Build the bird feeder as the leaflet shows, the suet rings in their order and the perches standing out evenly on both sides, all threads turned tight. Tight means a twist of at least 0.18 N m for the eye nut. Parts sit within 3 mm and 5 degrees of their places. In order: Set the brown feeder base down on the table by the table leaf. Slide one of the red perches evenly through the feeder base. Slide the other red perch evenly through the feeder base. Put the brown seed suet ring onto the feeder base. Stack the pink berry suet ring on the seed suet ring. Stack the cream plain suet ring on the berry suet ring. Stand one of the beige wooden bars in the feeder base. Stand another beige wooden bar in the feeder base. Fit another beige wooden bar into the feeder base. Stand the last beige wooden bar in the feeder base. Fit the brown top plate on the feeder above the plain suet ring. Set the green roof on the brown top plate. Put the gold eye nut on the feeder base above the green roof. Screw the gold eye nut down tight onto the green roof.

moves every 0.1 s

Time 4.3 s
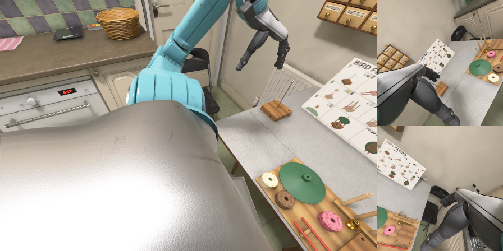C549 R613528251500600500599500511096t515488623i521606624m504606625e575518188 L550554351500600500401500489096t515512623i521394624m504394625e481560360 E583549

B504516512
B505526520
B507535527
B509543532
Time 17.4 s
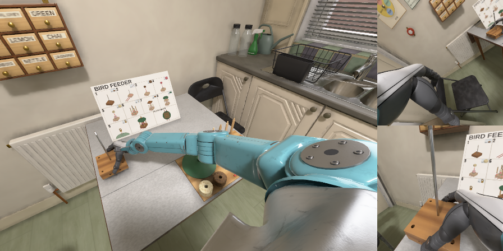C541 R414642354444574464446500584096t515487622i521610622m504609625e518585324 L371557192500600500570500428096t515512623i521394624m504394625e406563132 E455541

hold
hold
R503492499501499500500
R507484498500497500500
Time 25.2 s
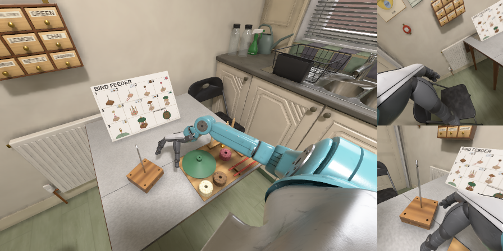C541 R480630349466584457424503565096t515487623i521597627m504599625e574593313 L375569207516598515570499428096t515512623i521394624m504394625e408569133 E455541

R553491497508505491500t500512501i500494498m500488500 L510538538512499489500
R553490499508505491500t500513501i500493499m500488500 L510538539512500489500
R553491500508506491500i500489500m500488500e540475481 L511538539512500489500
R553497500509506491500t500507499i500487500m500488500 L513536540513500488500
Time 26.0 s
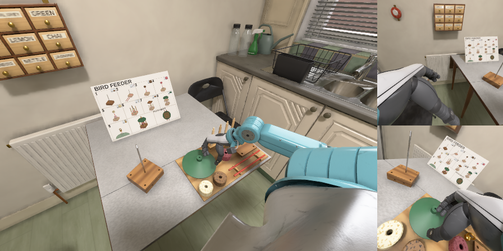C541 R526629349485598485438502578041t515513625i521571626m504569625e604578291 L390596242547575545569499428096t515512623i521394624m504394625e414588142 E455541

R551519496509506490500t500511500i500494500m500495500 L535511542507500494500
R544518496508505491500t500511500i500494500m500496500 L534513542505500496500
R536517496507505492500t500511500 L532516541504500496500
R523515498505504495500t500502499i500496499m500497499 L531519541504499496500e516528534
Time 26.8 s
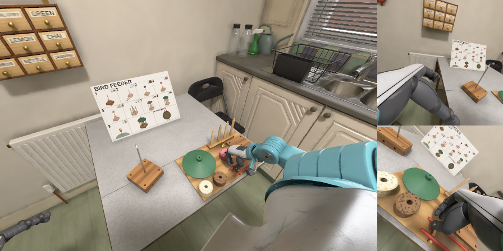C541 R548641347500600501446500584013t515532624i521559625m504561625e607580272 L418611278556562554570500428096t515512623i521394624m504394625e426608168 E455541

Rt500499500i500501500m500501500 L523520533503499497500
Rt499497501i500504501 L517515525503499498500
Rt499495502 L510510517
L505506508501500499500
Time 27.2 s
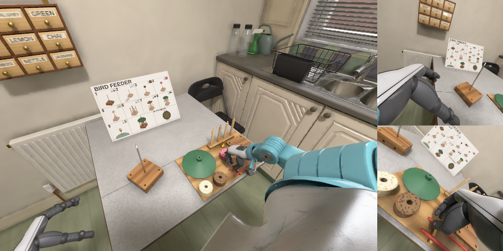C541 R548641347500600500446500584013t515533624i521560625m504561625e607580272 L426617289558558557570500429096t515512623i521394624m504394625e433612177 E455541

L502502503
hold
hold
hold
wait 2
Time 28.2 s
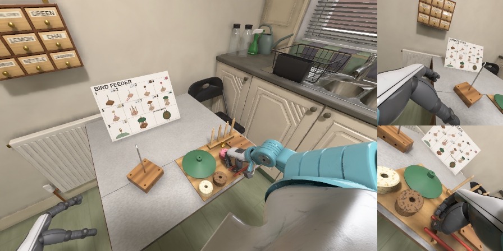C541 R547646347500600500446500584014t515532624i521561625m504562625e606582272 L426618290559557557570500429096t515512623i521394624m504394625e434613178 E455541

R500508500
hold
hold
Rt500503500i500498500m500498500
Rt500505500i500496500m500496500
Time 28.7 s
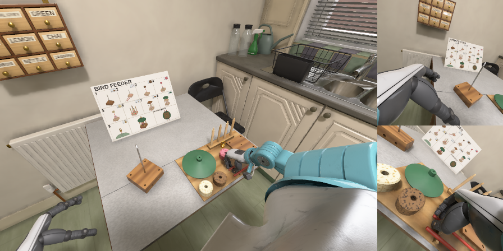C541 R547647347500600500446500584012t515533624i521560625m504561625e606582272 L426618290559557557570500429096t515512623i521394624m504394625e434613178 E455541

Ri500495500m500496500
Rt500504500i500495500m500495500
Rt500504500i500495500m500495500
Rt500499500i500501500m500498500
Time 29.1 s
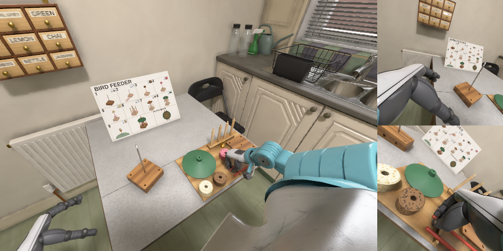C541 R547647347500600500446500584005t515536625i521556626m504556626e606582272 L426618290559557557570500429096t515512623i521394624m504394625e434613178 E455541

Rt501505498i500497498m500500499
Rt501511496i500494497m500498498
Rt501514495i499491497m500497498
hold
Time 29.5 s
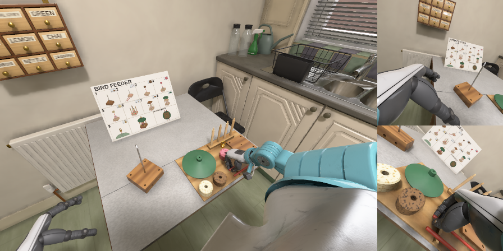C541 R547647347500600500446500584004t515538624i521556625m504556625e606582272 L426618290559557557570500429096t515512623i521394624m504394625e434613178 E455541

Rt501512496
R500496500
R500493500
R500491500
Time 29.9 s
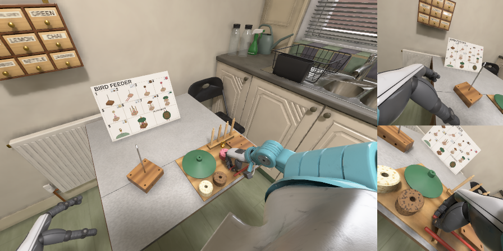C541 R548645347500600500446500584003t515538624i521555625m504556625e606582272 L426618290559557557570500429096t515512623i521394624m504394625e434613178 E455541

R500491500
hold
R500498500
hold
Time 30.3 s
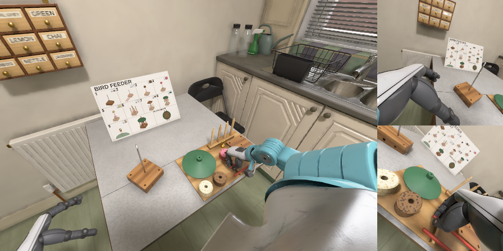C541 R547643347500600500446500584003t515538624i521555625m504556625e607581272 L426618290559557557570500429096t515512623i521394624m504394625e434613178 E455541

hold
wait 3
R500492499500497500500
R500484498500494500500
R500481494499489500500
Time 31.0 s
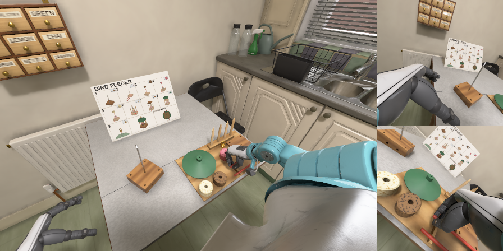C541 R548641347500600500444500583003t515538624i521555625m504556625e609578273 L426618290559557557570500429096t515512623i521394624m504394625e434613178 E455541

R500482490499485500500e511478504
R498484488500483500500e507485499
R497486487500482500500e505490497
R496488487500482500500e503494498
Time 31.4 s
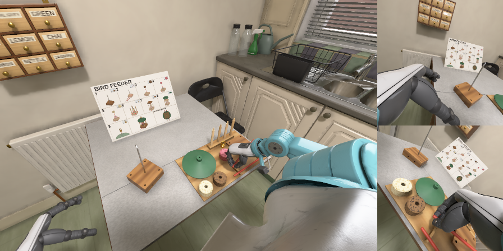C541 R547633342500600500425500566003t515538624i521555625m504556625e612570274 L426618290559557557570500429096t515512623i521394624m504394625e434613178 E455541

R496490487500482500500e501498498
R495491487500481500500e500501498
R493492487499481500500e498504502
R492492488499482500500e497507503
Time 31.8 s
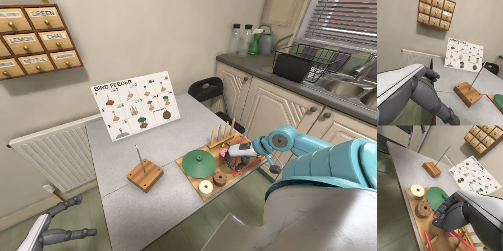C541 R545629337500600500411500546003t515538624i521555625m504556625e612570273 L426618290559557557570500429096t515512623i521394624m504394625e434613178 E455541

R491492489500482500500e496508504
R490493489500482500500e495509506
R489494489499482500500e497504511
R488495489499482500500
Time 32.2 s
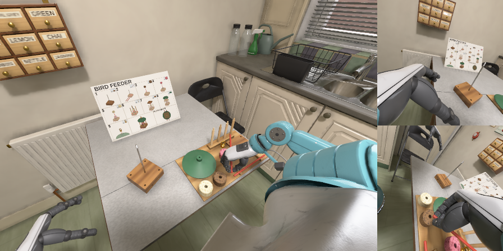C541 R540625331500600500401500517003t515538624i521555625m504556625e610573276 L426618290559557557570500429096t515512623i521394624m504394625e434613178 E455541

R488495490499481500500
R487496489500481500500
R486497489500482501500
R486499488499482501500
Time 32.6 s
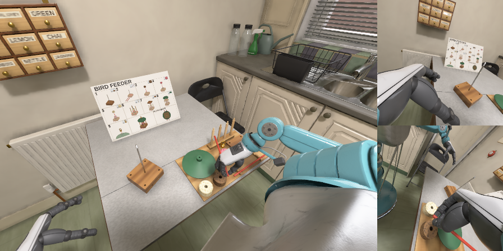C541 R535624326500600500401500489003t515538624i521555625m504556625e610572284 L426618290559557557570500429096t515512623i521394624m504394625e434613178 E455541

R486500488499482500500
R484503486500482500500
R483505484500482500500
R483508482500482500500
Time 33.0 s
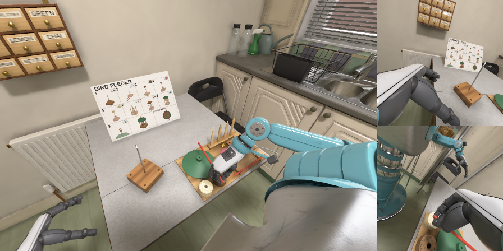C541 R528625320500600500407500463003t515538624i521555625m504556625e608570294 L426618290559557557570500429096t515512623i521394624m504394625e434613178 E455541

R483513480500482501500
R481519477500482501500
R480524475499482500500
R479530473499482500500
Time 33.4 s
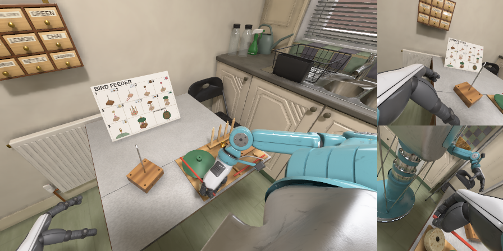C541 R520633311501600499421500439003t515538624i521555625m504556625e602569306 L426618290559557557570500429096t515512623i521394624m504394625e434613178 E455541

R478534472500483501500
R476534475500484501500
R474531481500485501500
R476520492500489500500
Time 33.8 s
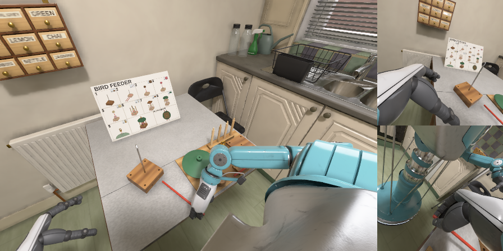C541 R510647301500600499438500422003t515538624i521555625m504556625e590584309 L426618290558557557570500429096t515512623i521394624m504394625e434613178 E455541

R481509501500493500500
R490503504
R496501502
hold
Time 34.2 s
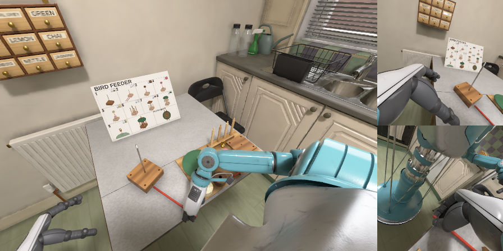C541 R505650301501600499443500418003t515538624i521555625m504557625e583589310 L426618290559557557570500429096t515512623i521394624m504394625e434613178 E455541

hold
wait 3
R499500501500500501500
R498500502501500501500
R497499502
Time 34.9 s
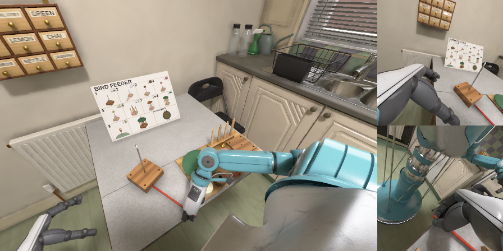C541 R504650302500600500443500418003t515538624i521555625m504557625e583589310 L426618290559557557570500429096t515512623i521394624m504394625e434613178 E455541

R495499503
R494500504
R494500503
R496500502
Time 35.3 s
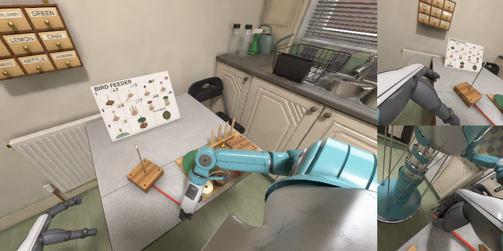C541 R502649303500600500443500418003t515538624i521555625m504557625e581591310 L426618290559557557570500429096t515512623i521394624m504394625e434613178 E455541

hold
Rt501511497m501496498
hold
hold
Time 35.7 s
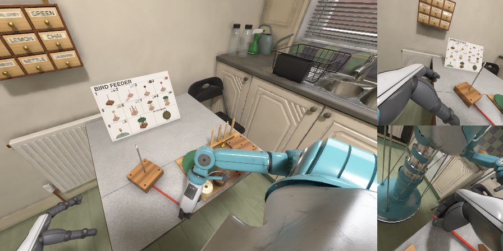C541 R501649303500600500443500418004t515537624i521555625m505556625e581591310 L426618290559557557570500429096t515512623i521394624m504394625e434613178 E455541

hold
hold
R495500503
R489500507
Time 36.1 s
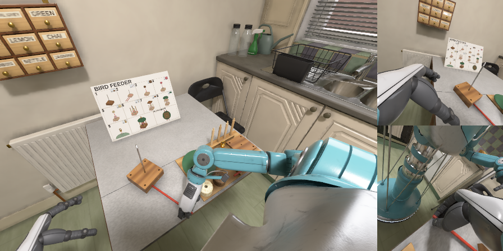C541 R500649304500600500443500418003t515537624i521555625m505556625e580591311 L426618290559557557570500429096t515512623i521394624m504394625e433613178 E455541

R483500511
R479500513
R476500515
R475500517
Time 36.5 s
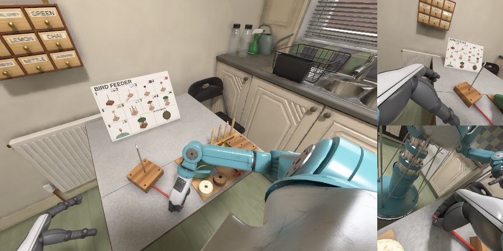C541 R491650310500600500443500418003t515537624i521555625m505556625e571595313 L426618290559557557570500429096t515512623i521394624m504394625e434613178 E455541

R474499517
R474499517
R474500517
R474500516
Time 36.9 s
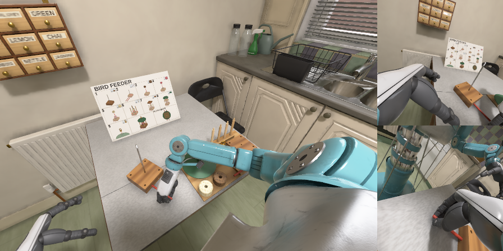C541 R480649318500600500443500418003t515537624i521555625m505556625e558597316 L426618290559557557570500429096t515512623i521394624m504394625e434613178 E455541

R474499516
R476499515
R482500511
R489500508
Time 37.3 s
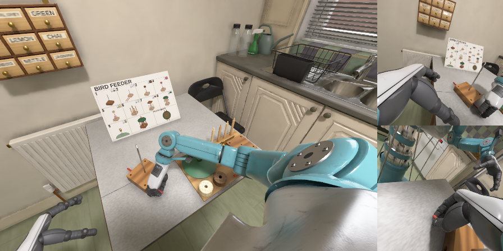C541 R471649324500600500443500418003t515537624i521555625m505556625e547597318 L426618290559557557570500429096t515512623i521394624m504394625e434613178 E455541

R494500505
hold
R499500500
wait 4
Rt501506498i500496498m500498499
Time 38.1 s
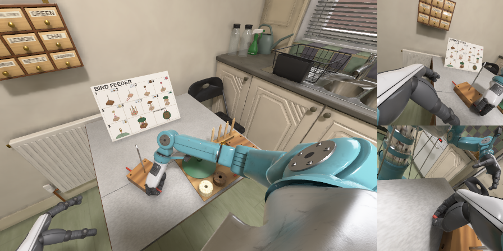C541 R470649324500600500443500418003t515537624i521555625m505556625e545597319 L426618290559557557570500429096t515512623i521394624m504394625e434613178 E455541

Rt499500500i500499500m500499500
Rt500499500i500501500m500501500
Rt500499500i500502500m500502500
Rt500498500i500502500m500503500
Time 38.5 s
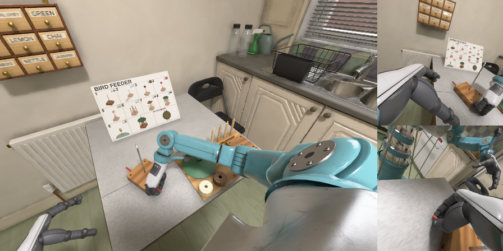C541 R470649324500600500443500418007t514535625i521557625m505558625e545597319 L426618290559557557570500429096t515512623i521394624m504394625e434613178 E455541

Rt500497500i500503500m500503500
Rt500496500i500505500m500504500
Rt501497500
hold
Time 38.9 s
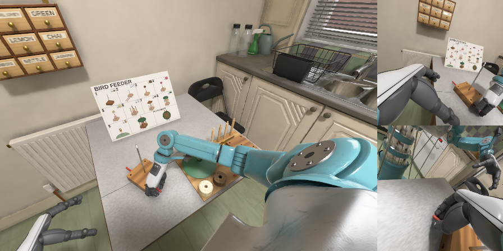C541 R470649324500600500443500418015t514532625i521562625m505562625e545597319 L426618290559557557570500429096t515512623i521394624m504394625e434613178 E455541

hold
R500495500
R500486500
R501481501500502501500t500501500i500499500m499499500
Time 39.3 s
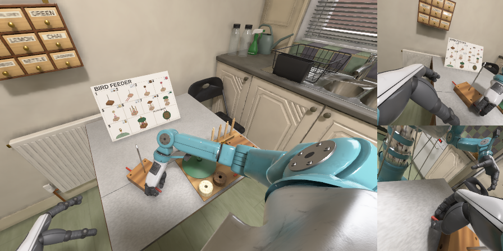C541 R470647324500600500443500418016t515531625i521563625m505562625e546597319 L426618290559557557570500429096t515512623i521394624m504394625e434613178 E455541

R502481502500506500500
R506479503499510500500
R510475505499514500500
R515472508500517500500
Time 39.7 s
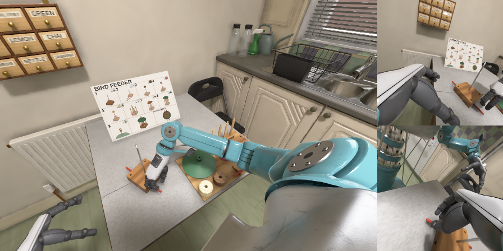C541 R472637326499600500432499427015t515532625i521562625m504562625e552595320 L426618290559557557570500429096t515512623i521394624m504394625e434613178 E455541

R518471509500518500500e528493500
R521471510499518500500e530492499
R524472511499518500500
R527474512500518500500
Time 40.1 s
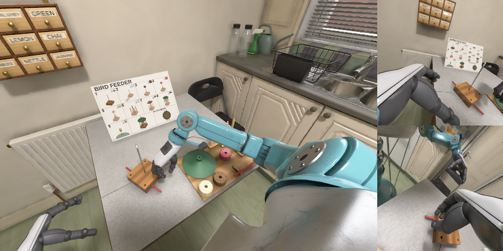C541 R481625330499600500415499448015t515532625i521562625m504561625e565591320 L426618290559557557570500429096t515512623i521394624m504394625e434613178 E455541

R529476513500518500500 L500500500
R532478513500519500500
R536481513499519500500e540480490
R540484514499518499500e539482484
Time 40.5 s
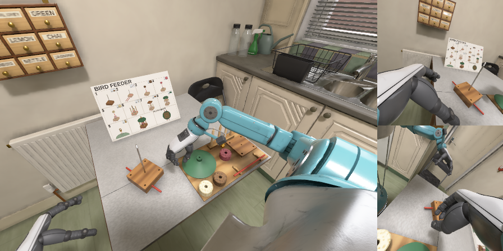C541 R495615335499600500403499474015t515532625i521562625m504561625e582582318 L426618290559557557570500429096t515512623i521394624m504394625e434613178 E455541

R541488513500518499500e536487478
R541493512500518500500e531496471
R541499511500518500500
R540503510500519499500
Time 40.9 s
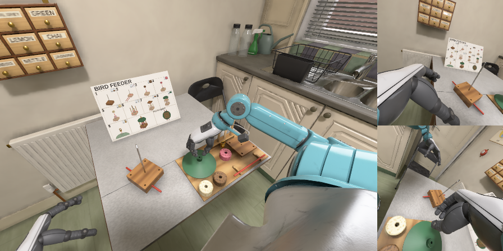C541 R513611340498600500400498500015t515532625i521562625m504561625e596580305 L426618290559557557570500429096t515512623i521394624m504394625e434613178 E455541

R539507508500519499500
R536511505500519499500
R533514503500519499500
R530516502500518499500
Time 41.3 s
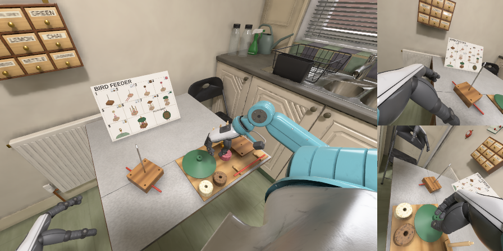C541 R528615343499600500404499529015t515532625i521562625m504561625e600585288 L426618290559557557570500429096t515512623i521394624m504394625e433613178 E455541

R528519501500518499500
R526520499500518499500
R524521498500519500500
R523522498500519500500
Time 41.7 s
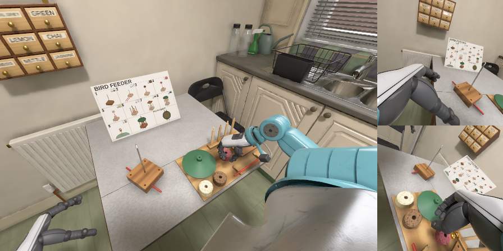C541 R540623342499600500416499554015t515532625i521562625m504561625e601589273 L426618290559557557570500429096t515512623i521394624m504394625e434613178 E455541

R522523497500518499500
R520523497500518499500
R518523497500518500500
R515521497500517500500
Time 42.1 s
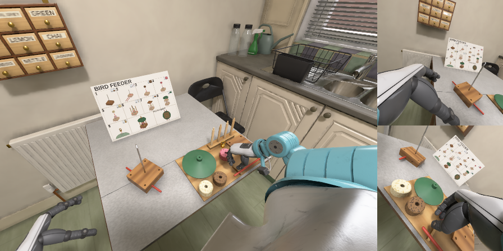C541 R549633341499600500433499574015t515532625i521562625m504561625e597593260 L426618290559557557570500429096t515512623i521394624m504394625e434613178 E455541

R511518497500514500500
R506514498500510500500
R503512499500506499500
R501509500
